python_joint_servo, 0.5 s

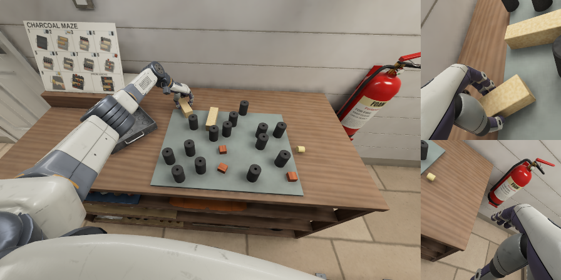R joints -28 60 64 120 77 -93 3, 360 -517 262, 0 0 -100, 100 0 0, 96, tips 15 -12 123, 21 106 124, 4 106 125, -13 107 122, -28 104 102. L joints 69 22 -52 23 89 -63 -64, 742 279 43, 0 0 -100, -63 78 0, 36, tips 15 -19 125, 24 -71 126, 6 -71 127, -10 -40 67, -22 -39 60. Torso joints 666. Base. Head 12 52. Camera 123 15 600, 60 13 -79, 21 -98 0
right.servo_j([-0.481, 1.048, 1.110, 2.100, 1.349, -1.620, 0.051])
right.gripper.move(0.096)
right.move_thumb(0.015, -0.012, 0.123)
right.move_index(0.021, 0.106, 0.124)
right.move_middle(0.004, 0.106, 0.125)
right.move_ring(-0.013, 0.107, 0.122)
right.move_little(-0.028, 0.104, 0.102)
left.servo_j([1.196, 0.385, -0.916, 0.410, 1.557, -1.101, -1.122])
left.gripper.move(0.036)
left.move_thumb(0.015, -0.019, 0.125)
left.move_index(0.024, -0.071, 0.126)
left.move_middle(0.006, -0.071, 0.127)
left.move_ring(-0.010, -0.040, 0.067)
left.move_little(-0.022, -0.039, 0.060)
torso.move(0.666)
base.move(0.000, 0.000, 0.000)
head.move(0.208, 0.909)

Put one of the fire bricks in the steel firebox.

right.servo_j([-0.481, 1.045, 1.113, 2.102, 1.350, -1.623, 0.051])
left.servo_j([1.191, 0.417, -0.920, 0.480, 1.545, -1.113, -1.076])
left.gripper.move(0.020)
left.move_thumb(0.017, -0.049, 0.116)
left.move_index(0.022, -0.056, 0.121)
left.move_middle(0.006, -0.056, 0.120)
left.move_ring(-0.010, -0.040, 0.061)
left.move_little(-0.020, -0.039, 0.055)
